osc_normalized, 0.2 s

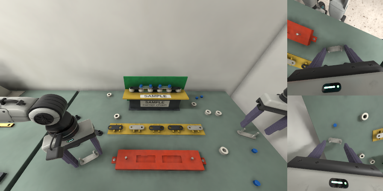R 451 -453 67, 0 0 -100, 29 96 0, 78. L 273 241 23, -10 -7 -99, -59 81 0, 78. Base. Camera 153 9 484, 73 8 -68, 11 -99 0

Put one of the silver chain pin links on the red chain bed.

[0.000, 0.000, 0.000, 0.000, 0.000, 0.000, -0.23, 0.000, 0.000, 0.000, 0.000, 0.000, 0.000, 0.31, 0.000, 0.000, 0.000]
